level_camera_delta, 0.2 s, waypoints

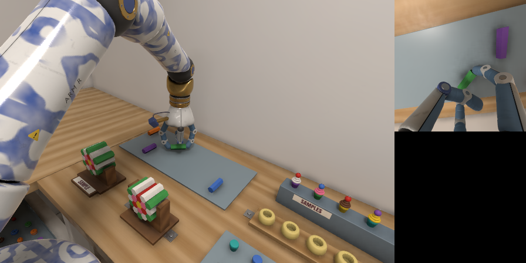R -34 400 617, 1 100 0, -18 0 98, 51, tips 0 29 102, 30 18 147, -32 18 148. Base. Camera 1252, 3 48 88, 100 -7 0

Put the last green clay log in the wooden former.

R490450430500478500486i493499499m507499499 B500499500
